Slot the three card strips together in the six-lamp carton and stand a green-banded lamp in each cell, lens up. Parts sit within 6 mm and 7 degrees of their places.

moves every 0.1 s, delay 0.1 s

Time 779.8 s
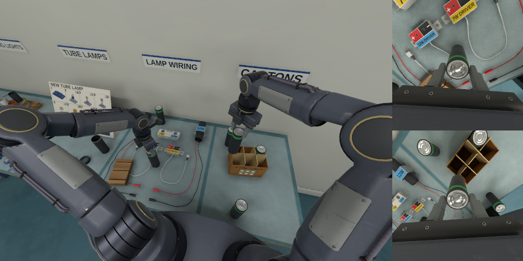C550 R549627355500600500564500423048e572545283 L443668355500600500564500423049e401567304

R545500515
R534503511500501500500
R521505506
R510503502
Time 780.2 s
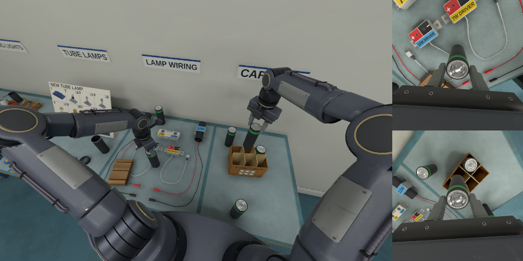C550 R566628361500600500564500423048e578549286 L442668355500600500564500423049e400567304

hold
hold
hold
R500505496
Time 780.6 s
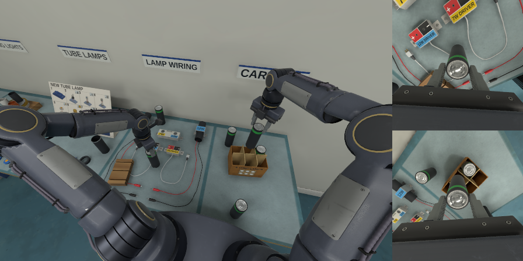C550 R567629362500600500564500423048e578549286 L442668355500600500564500423049e401567304

R500511494501500500500
R500516494
R500518495
R500519496
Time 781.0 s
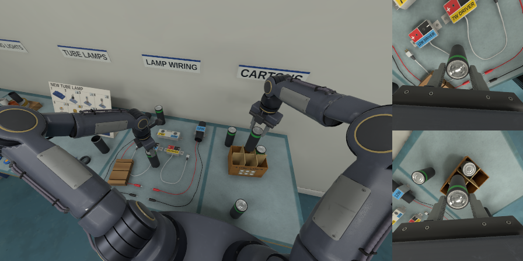C550 R567635360500600501564500423048e579549286 L442668355500600500564500423049e401567304

R500522496
R501526497
R501533498
R500540499
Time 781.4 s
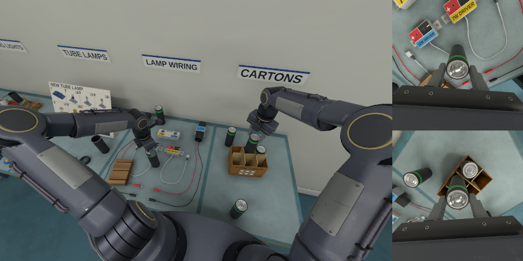C550 R567648359500600500564500423048e579552290 L442668355500600500564500423049e401567304

R500541500
R500535500
R501525499
R501517499
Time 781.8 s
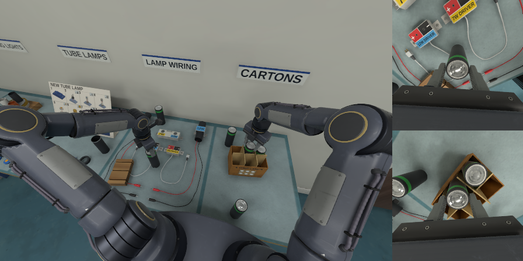C550 R567662359500600500564500423048e579557295 L442668355500600500564500423049e401567304

R500511499
R500505499
hold
hold
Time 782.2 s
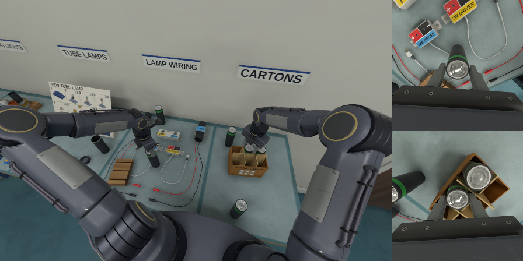C550 R567667359500600501564500423048e578560298 L442668355500600500564500423049e401567304

R500499499500500500510
hold
hold
R501499498
R501498498 L501497499
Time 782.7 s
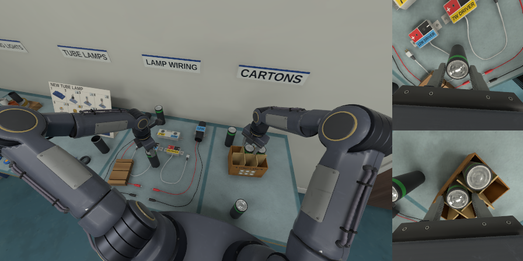C550 R567667359501600501564500423058e578560298 L442668355500600500564500423049e401567304

R501491499 L501490499e499499497
R499481497500500500516 L500481499
R496474487 L500466499
R492473475 L501453499
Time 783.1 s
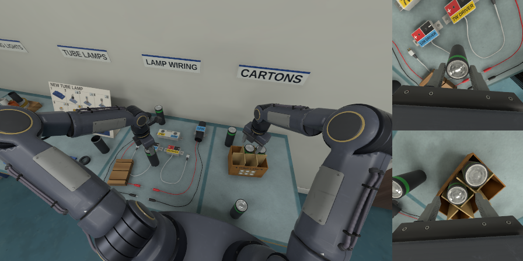C550 R566660357501600500564500423074e578556294 L442660355500600500564500423049e402563300

R488482461 L501447498
R485494451 L503448498e511479480
R484500446e501481471 L511449498e512483485
R483500446 L521454498e514486492
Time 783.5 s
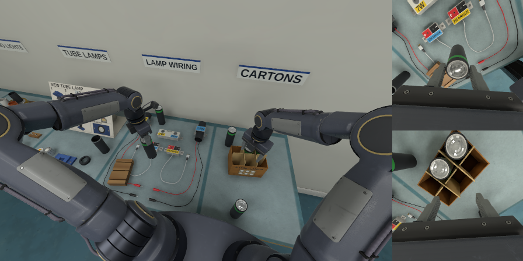C550 R560655338501600501564500423074e578546281 L444637355500600500564500423049e407553291

R483500446 L535467496e513492503
R483499446 L546480495e511498514
R483500447 L551491494e510504524
R482502446 L553496494e511507530
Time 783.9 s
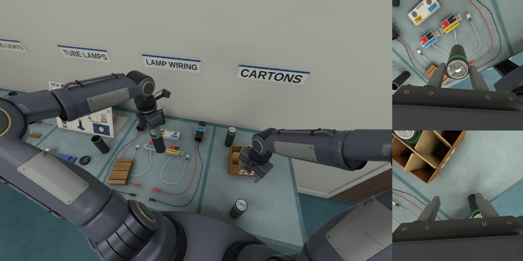C550 R552655315501600501564500423074e577539268 L462627354500600500564500423049e412551296

R483507448 L554499494e514509533
R485512452 L554499494e519509534
R489513465499500501500 L553499494e523509533
R493511477 L553499494e527509532
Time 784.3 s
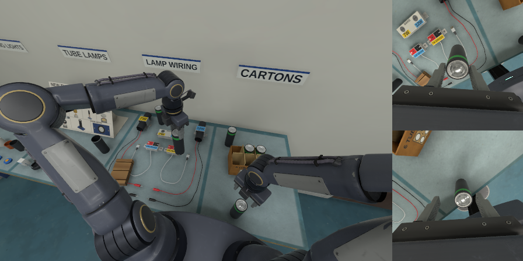C550 R546660296500600501564500423074e574536262 L486627352500600500564500423049e421555311

R497507488 L553499494e531509531
L553499494e535509529
L553499493e538509526
L552499493e540510523
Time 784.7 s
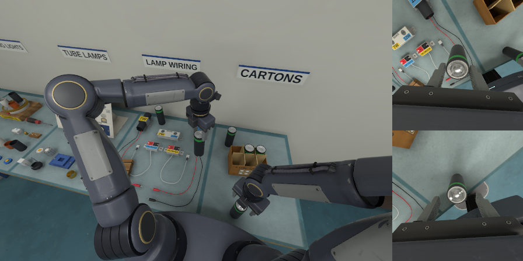C550 R545662292500600500564500423074e573536263 L509627349500600500564500423049e436559323

L553499493e544510520
L553499494e546510516
L553499494e548511513
L551499494e548512509
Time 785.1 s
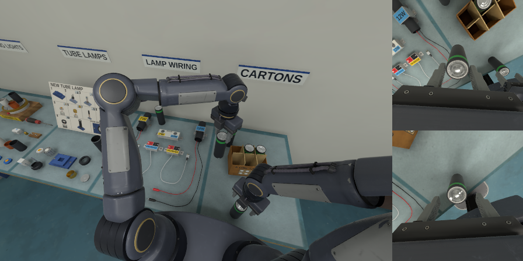C550 R545662293500600500564500423074e573536262 L532627347500600500564500423049e456563331

L553499494e550512505
L552499494e550512501
L551499494e551513497
L548500494e548514494
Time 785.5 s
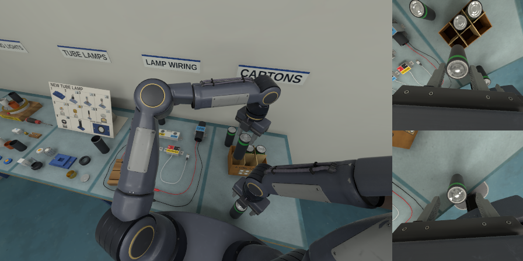C550 R545662293500600500564500423074e573536262 L555627345500600500564500423049e478569331

L535502495e536512494
L520504497e521509497
L508503499
hold
